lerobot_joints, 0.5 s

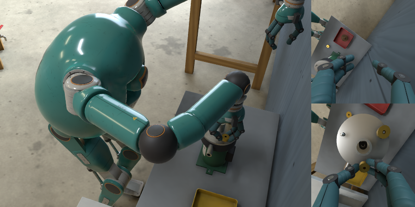R joints 118 58 -78 100 102 -90 38, 501 -112 190, 1 -1 -100, 87 50 1, 13, tips 0 -15 144, 12 14 146, -12 15 146. L joints 141 54 -96 56 -64 104 64, 601 205 371, 2 2 -100, 84 54 2, 42, tips 0 30 145, 12 -29 147, -12 -29 147. Torso joints 405. Base. Camera 521 -858 1098, -22 65 -73, 94 34 1
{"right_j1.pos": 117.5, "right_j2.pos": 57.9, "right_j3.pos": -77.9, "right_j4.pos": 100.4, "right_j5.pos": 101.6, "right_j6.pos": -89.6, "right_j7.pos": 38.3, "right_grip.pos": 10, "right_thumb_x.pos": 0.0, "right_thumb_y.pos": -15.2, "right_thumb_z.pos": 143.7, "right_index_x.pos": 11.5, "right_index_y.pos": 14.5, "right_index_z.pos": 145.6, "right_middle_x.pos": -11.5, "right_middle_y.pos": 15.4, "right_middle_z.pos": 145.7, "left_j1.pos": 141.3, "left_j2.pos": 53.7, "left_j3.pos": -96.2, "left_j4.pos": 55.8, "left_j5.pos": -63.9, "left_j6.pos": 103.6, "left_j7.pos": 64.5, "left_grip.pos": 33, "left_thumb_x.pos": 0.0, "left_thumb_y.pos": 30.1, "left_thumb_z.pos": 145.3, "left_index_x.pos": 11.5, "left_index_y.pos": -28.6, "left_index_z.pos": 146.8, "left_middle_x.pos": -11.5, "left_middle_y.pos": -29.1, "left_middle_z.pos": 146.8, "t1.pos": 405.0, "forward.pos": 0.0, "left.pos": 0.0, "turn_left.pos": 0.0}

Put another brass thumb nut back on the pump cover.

{"right_j1.pos": 119.0, "right_j2.pos": 58.1, "right_j3.pos": -80.1, "right_j4.pos": 100.5, "right_j5.pos": 102.3, "right_j6.pos": -88.3, "right_j7.pos": 62.8, "right_grip.pos": 0, "right_thumb_x.pos": 0.0, "right_thumb_y.pos": 1.2, "right_thumb_z.pos": 136.0, "right_index_x.pos": 11.5, "right_index_y.pos": 2.7, "right_index_z.pos": 140.3, "right_middle_x.pos": -11.5, "right_middle_y.pos": 0.3, "right_middle_z.pos": 139.7, "left_j1.pos": 141.7, "left_j2.pos": 53.6, "left_j3.pos": -96.1, "left_j4.pos": 55.5, "left_j5.pos": -63.9, "left_j6.pos": 103.9, "left_j7.pos": 64.4, "left_grip.pos": 33, "left_thumb_x.pos": 0.0, "left_thumb_y.pos": 30.1, "left_thumb_z.pos": 145.4, "left_index_x.pos": 11.5, "left_index_y.pos": -29.1, "left_index_z.pos": 146.3, "left_middle_x.pos": -11.5, "left_middle_y.pos": -29.8, "left_middle_z.pos": 146.4, "t1.pos": 402.9, "forward.pos": -0.1, "left.pos": 0.0, "turn_left.pos": 0.0}
